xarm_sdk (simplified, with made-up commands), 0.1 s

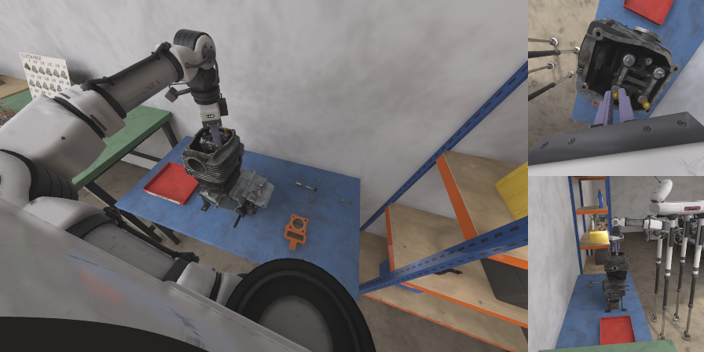R 595 319 457, 0 1 -100, 81 59 1, 11. Base. Head 21 50. Camera 242 28 793, 60 23 -77, 36 -93 0
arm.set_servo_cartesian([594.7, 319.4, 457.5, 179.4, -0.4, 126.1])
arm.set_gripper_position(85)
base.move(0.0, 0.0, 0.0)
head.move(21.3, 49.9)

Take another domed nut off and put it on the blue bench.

arm.set_servo_cartesian([595.4, 316.4, 475.6, 179.4, -0.4, 125.8])
arm.set_gripper_position(0)
base.move(-0.1, 0.1, 0.0)
head.move(21.4, 49.9)
